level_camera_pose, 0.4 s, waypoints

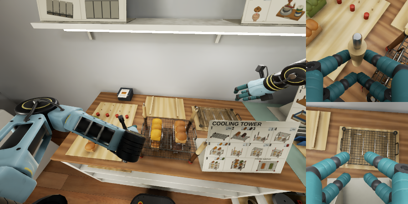R 433 326 383, 2 85 53, 100 -1 -3, 20, tips 18 -18 131, 19 18 131, -19 18 131, -19 -18 131. L -125 453 249, -29 76 58, 88 -2 47, 14, tips 19 15 130, 19 -15 130, -19 -5 127, -19 6 127. Base. Head 6 44. Camera 1515, 0 70 72, 100 0 0
R608581346502585553600499497020t500500500i500500500m500500500r500500500 L469613312471576558588498547014t500500500i500500500m500500500r500500500 B500500500 E500500

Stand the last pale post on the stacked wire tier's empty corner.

L479610301465576554583500555001t500486494i500522490m500510495r500490495
